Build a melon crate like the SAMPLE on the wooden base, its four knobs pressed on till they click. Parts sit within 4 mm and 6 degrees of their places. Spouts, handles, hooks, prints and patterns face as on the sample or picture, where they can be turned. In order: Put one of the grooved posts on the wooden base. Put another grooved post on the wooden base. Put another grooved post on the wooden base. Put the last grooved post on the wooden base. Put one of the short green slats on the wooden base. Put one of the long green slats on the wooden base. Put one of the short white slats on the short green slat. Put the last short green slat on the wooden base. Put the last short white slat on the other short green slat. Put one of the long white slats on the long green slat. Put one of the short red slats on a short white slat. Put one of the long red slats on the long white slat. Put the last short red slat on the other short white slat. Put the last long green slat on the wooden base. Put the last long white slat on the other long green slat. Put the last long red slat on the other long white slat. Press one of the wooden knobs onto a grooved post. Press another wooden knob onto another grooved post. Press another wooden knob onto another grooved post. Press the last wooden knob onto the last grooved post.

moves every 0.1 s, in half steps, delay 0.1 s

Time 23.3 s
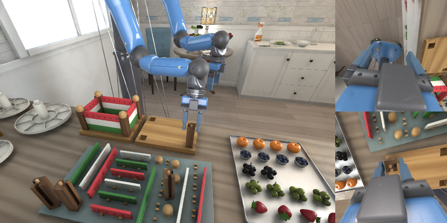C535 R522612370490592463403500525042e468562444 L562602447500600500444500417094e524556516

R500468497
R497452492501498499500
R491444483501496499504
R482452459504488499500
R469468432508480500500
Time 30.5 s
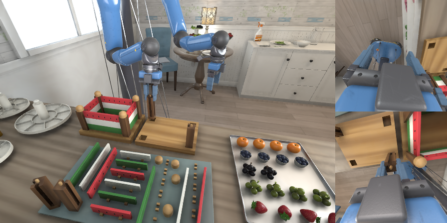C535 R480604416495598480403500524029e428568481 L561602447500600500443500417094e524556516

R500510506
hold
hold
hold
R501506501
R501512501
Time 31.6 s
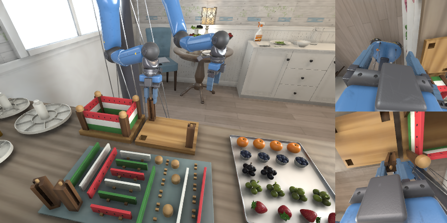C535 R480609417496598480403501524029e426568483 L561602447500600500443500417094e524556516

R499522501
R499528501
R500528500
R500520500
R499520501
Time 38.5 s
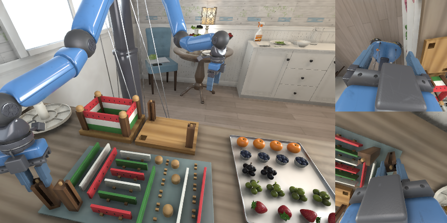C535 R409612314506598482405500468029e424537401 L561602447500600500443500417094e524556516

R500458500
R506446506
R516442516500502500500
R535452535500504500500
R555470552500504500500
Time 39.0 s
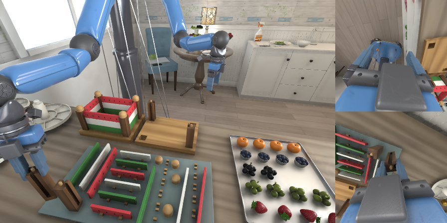C535 R412600317506598481405499469029e425542405 L561602447500600500443500417094e524556516

R569486566500508500500
R576496573500510500500
R578500575501512499500
R578502575501514499500
R578502575500514500500
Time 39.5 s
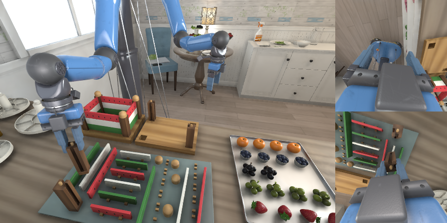C535 R431597336504598480403499477029e435557423 L562602447500600500444500417094e524556516

R578502575500512500500
R578500575501512499500
R579500573501514499500
R578502572500514500500
R579502571501512499500
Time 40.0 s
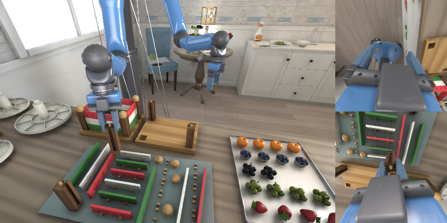C535 R453597357501598480400499490029e443566442 L561602447500600500443500417094e524556516

R584504566501512499500
R586504564500514500500
R589506558500514500500
R591508554501512499500
R593508551501512499500
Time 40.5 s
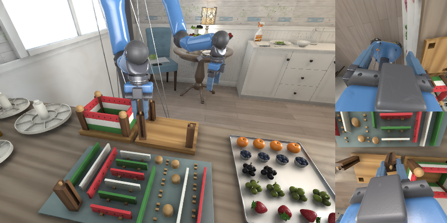C535 R477598374498598480400499503029e446568454 L561602447500600500443500417094e524556516

R592506549501514499500
R593506551501514499500
R595506549500512500500
R595508549500512500500
R593508551500512497500
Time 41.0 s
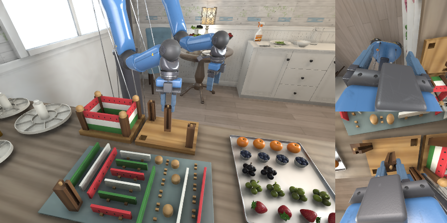C535 R503600389495598480401499516029e452568456 L561602447500600500443500417094e524556516

R593506551500512497500
R591508548501510499500
R579510542
R565510534500502500500
R541514521
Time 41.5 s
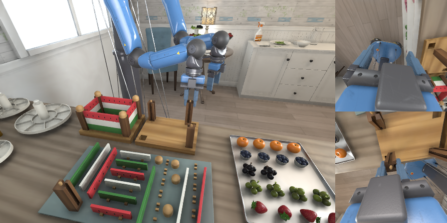C535 R527603402494598481403499524029e463566454 L562602447500600500443500417094e524556516

R517516511
R504510504
hold
hold
hold
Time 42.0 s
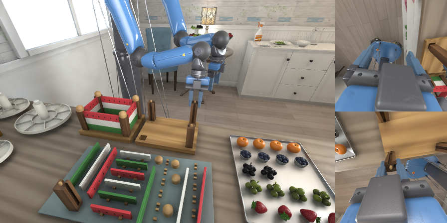C535 R531606404494598481403499525029e466565454 L561602447500600500443500417094e524556516

R501504499500500497500
R503508497
R501508499
R500508500
R499510501
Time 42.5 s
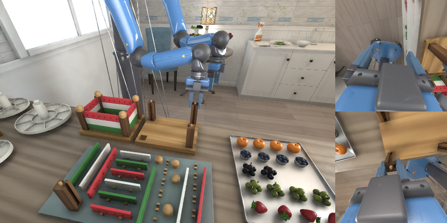C535 R531608404495598481403500525029e466565454 L562602447500600500443500417094e524556516

R499512501
R500518500
R500526500
R500530500
R500530500
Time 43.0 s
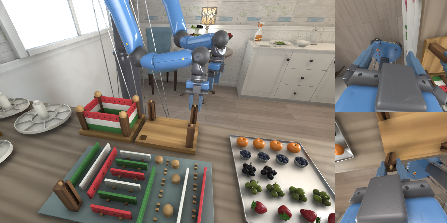C535 R531611404495598481403500525029e465565455 L561602447500600500443500417094e524556516

R499524499
hold
R500520500
R500514500
R500510500
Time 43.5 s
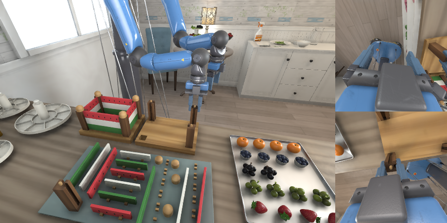C535 R531612404496598480403501525029e465565455 L561602447500600500443500418094e524556516

R500506500
hold
hold
R499502501
R499500501501500499513
hold
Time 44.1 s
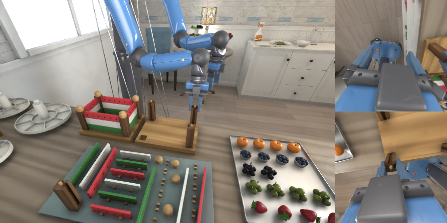C535 R531612404495598480403500525029e465565455 L561602447500600500444500417094e524556516

hold
hold
hold
hold
R500496500
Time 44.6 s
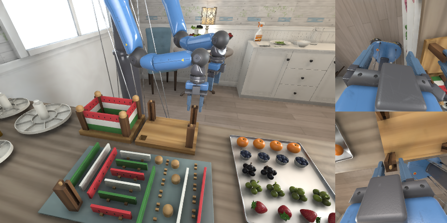C535 R531612404496598481403501525042e465565455 L561602447500600500444500417094e524556516

R500482500
R500466497
R494452494
R486444489500500500504
R465452470
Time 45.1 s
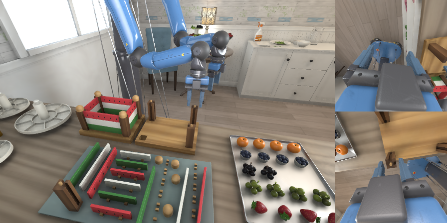C535 R530604403496598481403501525042e465565454 L562602447500600500443500417094e524556516

R445468451
R429484438501498501500
R421494432501496501500
R419498431499496501500
R421498432
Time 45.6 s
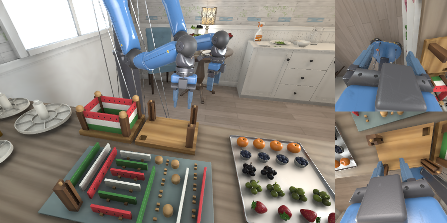C535 R513597388496598482403500523046e460566451 L561602447500600500443500418094e524556516

R421498432500496500500
R421498432500496500500
R419498431499496501500
R419498431
R419498431499498501500
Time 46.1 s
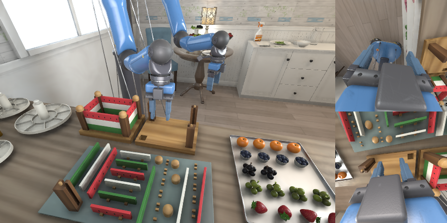C535 R490597368497598481402500519046e455565446 L562602447500600500443500417094e524556516

R421496429500496500500
R422496431500496500500
R421498432499496501500
R421498432
R421496432499496501500
